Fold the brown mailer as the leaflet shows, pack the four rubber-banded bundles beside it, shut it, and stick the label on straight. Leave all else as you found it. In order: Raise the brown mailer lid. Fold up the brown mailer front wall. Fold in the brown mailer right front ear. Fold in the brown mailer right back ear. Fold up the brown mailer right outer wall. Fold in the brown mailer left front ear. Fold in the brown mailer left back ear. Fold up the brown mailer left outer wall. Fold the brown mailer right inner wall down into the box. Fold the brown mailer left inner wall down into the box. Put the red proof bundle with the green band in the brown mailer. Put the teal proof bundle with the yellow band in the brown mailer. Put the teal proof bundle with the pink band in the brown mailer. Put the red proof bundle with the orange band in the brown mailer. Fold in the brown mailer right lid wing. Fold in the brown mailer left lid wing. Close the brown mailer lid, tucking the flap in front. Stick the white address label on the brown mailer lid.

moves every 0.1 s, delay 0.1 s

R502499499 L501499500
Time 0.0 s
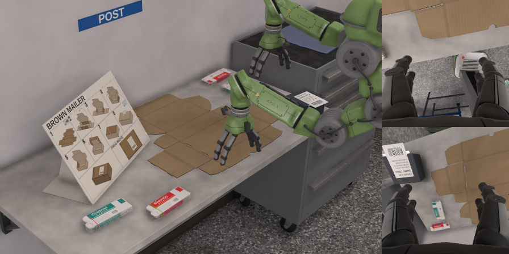C531 R573732750500600500416500445126t518426647i518574647m482574647r482426647e637684710 L538765656500600500584500555126t518574647i518426647m482426647r482574647e605720623

hold
L502500502501499500500
L504502505502499500500
L505504509504498500500
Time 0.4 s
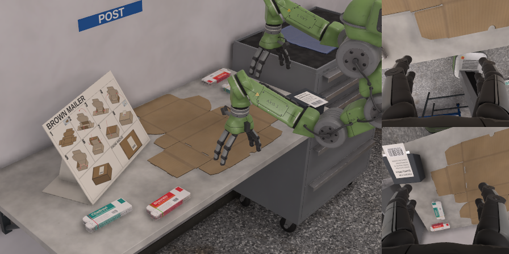C531 R573732750500600500416500445126t518426647i518574647m482574647r482426647e637684710 L538765657500600501583499555126t518574647i518426647m482426647r482574647e605720623

L506506514505497500500
L508507518507496500500
L509508522508495500500
L511509525510494499500
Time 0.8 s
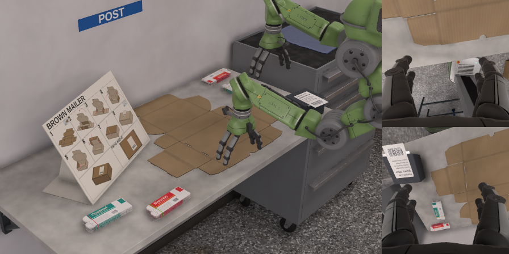C531 R573732750500600500416500445126t518426647i518574647m482574647r482426647e637684710 L540768663500600509581495559126t518574647i518426647m482426647r482574647e606722622

L512510528511493499500
L513510531513492499500
L514510534514491499500
L515509536515490498500
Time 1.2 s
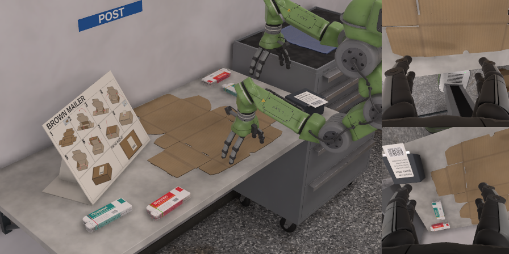C531 R573732750500600500416500445126t518426647i518574647m482574647r482426647e637684710 L545772676500597524574484566126t518574647i518426647m482426647r482574647e609724621

L516507538516490497500
L517506538518489497500
L517505538519488497500
L517503538519486496500
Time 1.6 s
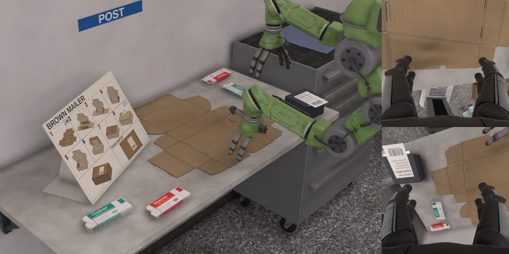C531 R573732750500600500416500445126t518426647i518574647m482574647r482426647e637684710 L551775693498589545562465570126t518574647i518426647m482426647r482574647e613727619

L517500537520486495500
L518499534521485495500
L518501531523485494500m500508503
L518501529524485492500m500511505
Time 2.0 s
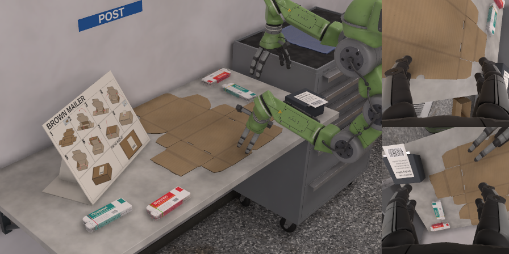C531 R573732750500600500416500445126t518426647i518574647m482574647r482426647e637684710 L556773708490575566546445570126t518574647i518426647m482418643r482574647e618729615

L517501525525484490500m500515507
L515500523528484489500m500522511
R499501503 L514499519530484488500m500529513
L512496514531484489500m500534515
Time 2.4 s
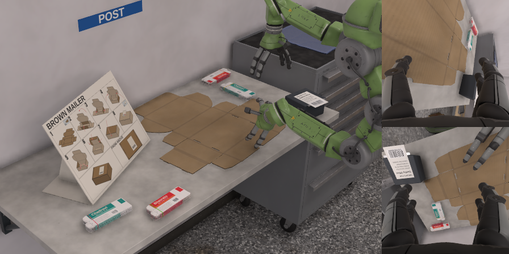C531 R574731749500600500416500445126t518426647i518574647m482574647r482426647e637684710 L561768716479556580524423559126t518574647i518426647m482411639r482574647e623730608

L500500503500500500500m500520507
R501500501 Lm500498499
Lm500490497
Lm500489496
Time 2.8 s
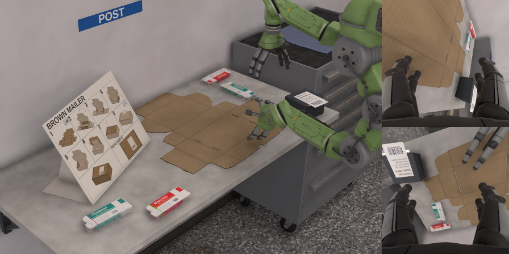C531 R573733751500600500416500445126t518426647i518574647m482574647r482426647e637684710 L561769718479556580521422559126t518574647i518426647m482435650r482574647e624730607

hold
hold
L500500501
hold
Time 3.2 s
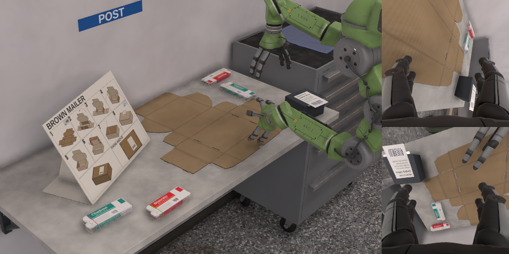C531 R573732750500600500416500445126t518426647i518574647m482574647r482426647e637684710 L562769717479554581522422558126t518574647i518426647m482427647r482574647e624730606

hold
hold
R518499511t500503500i500497500m500497500r500503500 L499483497t500496500i500503500m500504500r500497500
R535499524t500509500i500491500m500491500r500509500 L496467495t500491500i500509500m500509500r500491500
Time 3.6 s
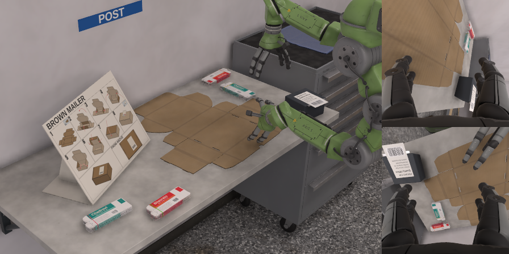C531 R574732751500600500416500445126t518426647i518574647m482574647r482426647e637684710 L562769717479554581521422558126t518574647i518426647m482427646r482574647e624730606

R502499500t500512500i500488500m500488500r500511500 L502499500t500488500i500512500m500512500r500488500
Rt500510500i500489500m500489500r500511500 Lt500490500i500511500m500512500r500489500
Rt500507500i500490500m500490500r500511500 Lt500493500i500511500m500511500r500489500
Rt500505500i500489500m500489500r500511500 Lt500495500i500511500m500512500r500489500
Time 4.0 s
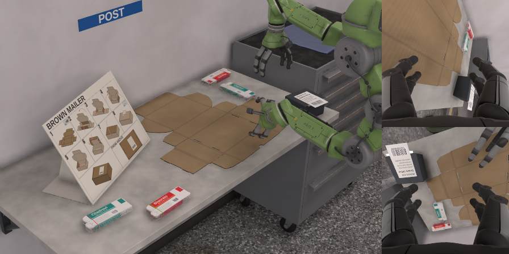C531 R576732752500600500416500445105t518439647i518560647m482560647r482439647e639685710 L562766717478554581522421558105t518560647i518439647m482441647r482560647e624729606

R501499498t500505500i500489500m500489500r500511500 Lt500495500i500511500m500512500r500489500
Rt500506500i500489500m500489500r500511500 Lt500494500i500511500m500512500r500489500
Rt500507500i500489500m500489500r500511500 Lt500493500i500511500m500512500r500489500
Rt500508500i500489500m500489500r500511500e499499501 Lt500492500i500511500m500512500r500489500e499505501
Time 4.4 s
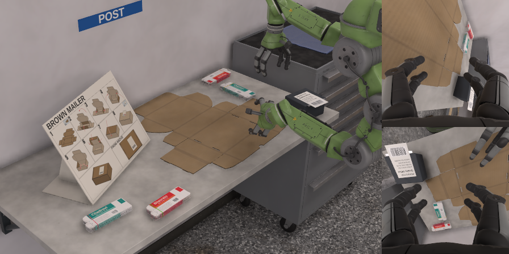C531 R575732752500600500416500445085t518446647i518547647m482547647r482453647e639685710 L561767717479554581522422558085t518554647i518453647m482455647r482547647e624729606

Rt500509500i500489500m500489500r500511500 Lt500491500i500512500m500512500r500488500
R502499500t500509500i500488500m500488500r500512500 L500499499t500491500i500512500m500512500r500488500
R510498507t500509500i500488500m500488500r500512500 L498491498t500491500i500512500m500511500r500488500
R520499513t500509500i500487500m500487500r500513500 L497483496t500490500i500506500m500505500r500494500
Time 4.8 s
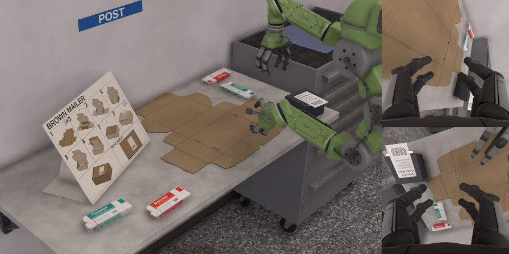C531 R576732752500600500416500445060t518457647i518534647m482534647r482466647e639685710 L561767716479554581522422558060t518543647i518467647m482469647r482533647e624730606

R502499499t500512499i500487499m500487499r500513499 L502499500t500488500i500506500m500504500r500494500
Rt500512499i500487499m500487499r500513499 Lt500488500i500504500r500496500
R494499494t500512500i500494500m500494500r500506500 Lt500498499i500506499m500506499r500494499
Rt500512500i500495500m500495500r500505500 Lt500498498i500507498m500507498r500493498
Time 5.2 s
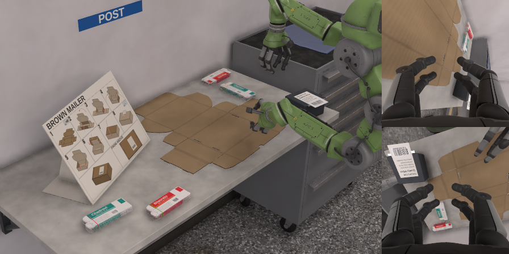C531 R577732753500600500416500445031t518471646i518519646m482519646r482481646e639685711 L561766717478554581522422558039t518529647i518474647m482474647r482526647e624730606

Rt500511500i500496500m500496500r500504500 Lt500498499
Rt500501499i500496499m500496499r500504499 Li500504499r500496499
Rt500509496i500482493m500482493r500518493 Lt500493499i500509498m500509498r500491498
Rt500503500i500499500m500499500r500501500 Lt500499501i500495502m500495502r500505502e499504501
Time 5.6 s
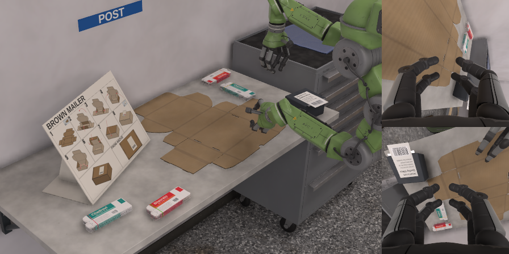C531 R577732753500600500416500445017t518481646i518514646m482514646r482486646e640685711 L561766716479554581522422558031t518527646i518480645m482480645r482520645e624730606

Rt500502502 Lt500499501i500494502r500506502
Rt500500502 L500499499
R506499504t500504498i500494497m500493497r500507497 L499494498
R512500508t500502500i500502501m500501501r500499501 L498490497
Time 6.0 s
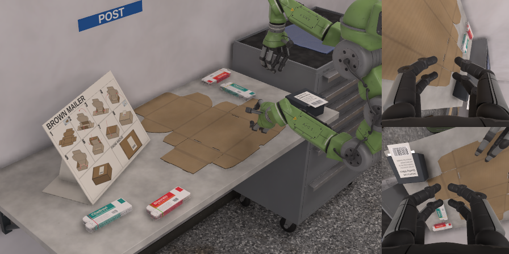C531 R577732753500600500416500445012t518485647i518513646m482513646r482487646e640685711 L561765716479554581521422558033t518525647i518476647m482476647r482524647e625731606

R502499499 L502499500i500499500r500501500
Ri500505502m500505502r500495502
R497499496 L502503500
hold
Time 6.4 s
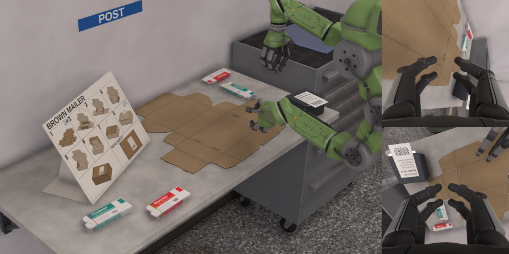C531 R578732754500600500416500445011t518486647i518514647m482513647r482487647e640686711 L561765716479554581522422558034t518525647i518475647m482475647r482525647e625731607

hold
hold
hold
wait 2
R505499502 L500496499
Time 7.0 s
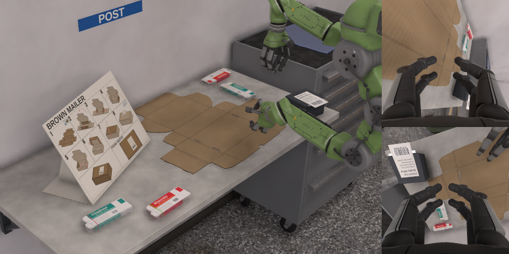C531 R577732754500600500416500445012t518486647i518514647m482514647r482486647e640686711 L561765716479554581522422558034t518525647i518475647m482475647r482525647e625731606

R508499505 L499493499
R510500506 L499492499
R502499500 L501499500
L502502500
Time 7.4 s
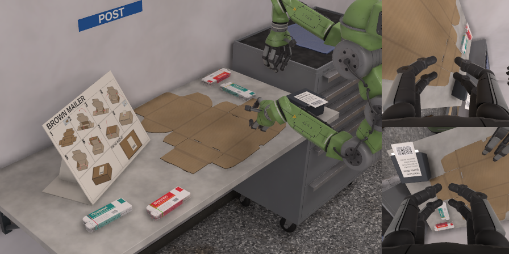C531 R580732756500600500416500445012t518486647i518514647m482514647r482486647e641686712 L560763716479554581522422558034t518525647i518475647m482475647r482525647e625731607

hold
hold
R501499499
hold
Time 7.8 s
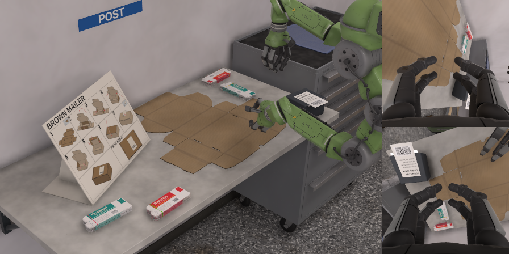C531 R579732755500600500416500445012t518486647i518514647m482514647r482486647e641686711 L560764716479554581521422558034t518525647i518475647m482475647r482525647e625731607

R513499508 L494494510498504506500
R530499522 L483486525496511516500
R543500532 L474478534494515523500
R547501535 L471474534493516525500
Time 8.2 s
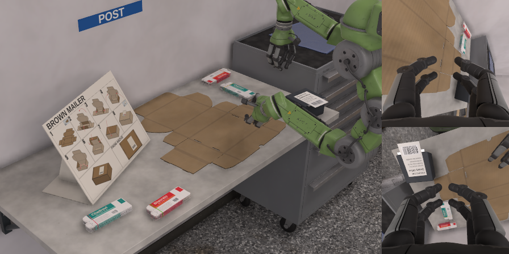C531 R586732760500600500416500445012t518486647i518514647m482514647r482486647e644687713 L556760722479554581538428558034t518525647i518475647m482475647r482525647e621731611

R547500535 L469469527494516525500
R547499534 L468464517494516525500
R547499533 L467460510494516525500
R546499532 L466459508494516524500
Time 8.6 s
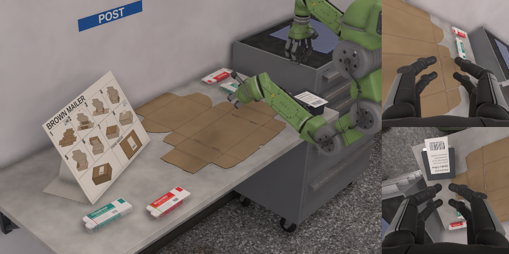C531 R605732775500600500416500445012t518486647i518514647m482514647r482486647e654688719 L542748733478554581573453550034t518525647i518475647m482475647r482525647e609731625

R534499524 L475469506495512518500
R517499512 L489485503497506509500
hold
hold
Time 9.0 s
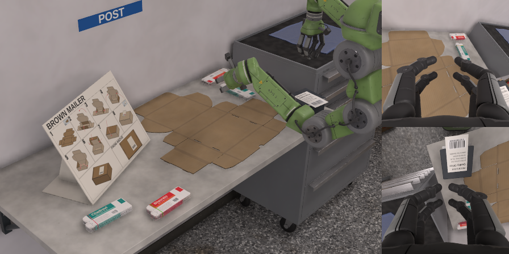C531 R616732784500600500416500445012t518486647i518514647m482514647r482486647e660688723 L534738735479555581587473541034t518525647i518475647m482475647r482525647e600727633

L501499498
hold
hold
R501499498 L502499499
hold
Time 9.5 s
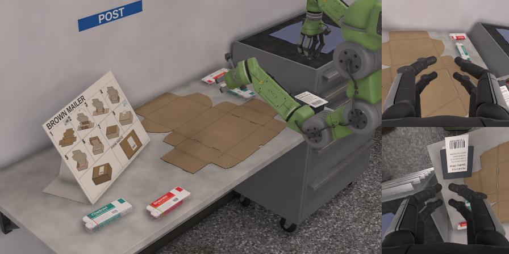C531 R616732784500600500416500445012t518486647i518514647m482514647r482486647e660688723 L534737735479554581587473541034t518525647i518475647m482475647r482525647e600727633

hold
hold
hold
L503498502502500499500
L506496508504501498500
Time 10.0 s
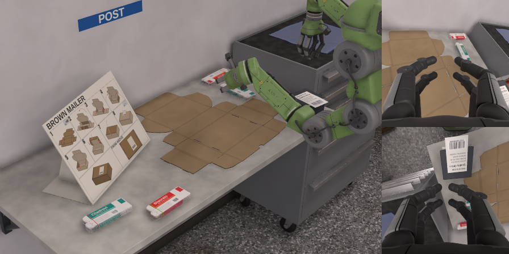C531 R616732783500600500416500445012t518486647i518514647m482514647r482486647e661688723 L534737735479554581587472541034t518525647i518475647m482475647r482525647e600727632

L511494514506501497500
L514492518509502496500
L518490522511502495500
L522487526514502494500
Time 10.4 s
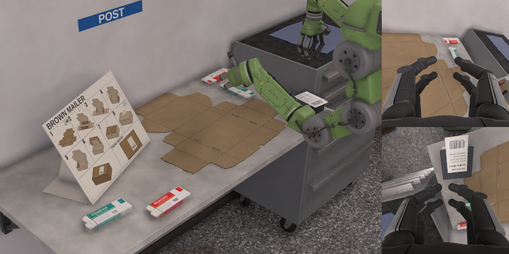C531 R616732783500600500416500445012t518486647i518514647m482514647r482486647e660688723 L538735741483547587586464536034t518525647i518475647m482475647r482525647e600728633

L525483529516502492500
L527482530518502489500
L523479528519500490500
L512479521518497493500
